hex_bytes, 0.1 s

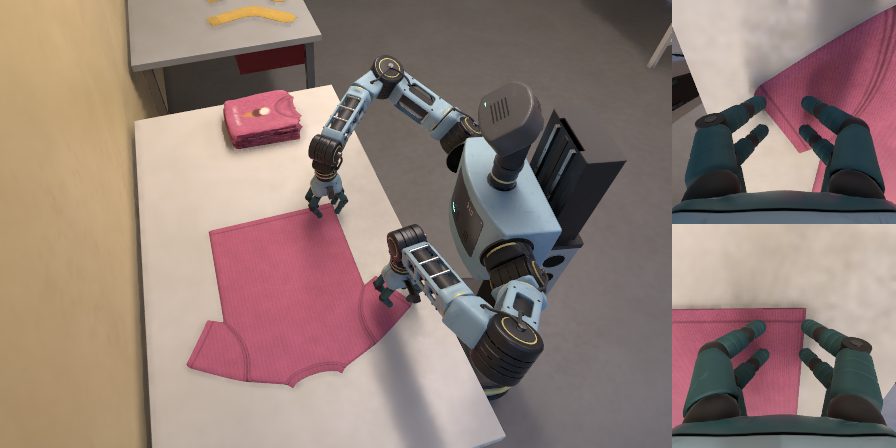R -31 1030 877, -1 100 0, 96 1 29, 35, tips 19 -26 131, 19 26 131, -19 26 131, -19 -26 131. L 148 1030 592, 0 100 1, -96 0 -29, 35, tips 19 26 131, 19 -26 131, -19 -26 131, -19 26 131. Base. Camera 1057, 0 78 62, 100 0 0

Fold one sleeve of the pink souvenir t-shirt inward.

7FD801814800800800ADE800800800800800800800800800800800800800806810800800800ADD800800800800800800800800800800800800800800800
